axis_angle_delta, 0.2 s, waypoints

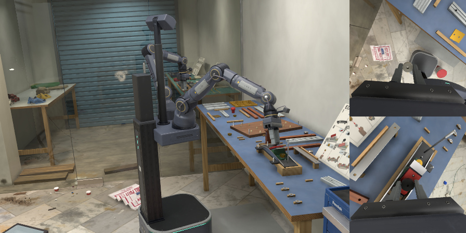R 275 -797 955, -11 -41 -90, -87 -39 29, 35. L 300 393 1074, 1 1 -100, 24 -97 0, 26. Base. Camera -734 -2073 1499, 35 91 -24, 93 -37 -6

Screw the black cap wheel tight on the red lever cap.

right position: 0.0 0.1 -0.1; rotation: -0.12 -0.41 -0.90 53.2; gripper: 2.8
left position: 0.0 0.0 0.0; rotation: -0.59 0.78 -0.21 0.6; gripper: 0.0
base: 0.0 0.0 0.0
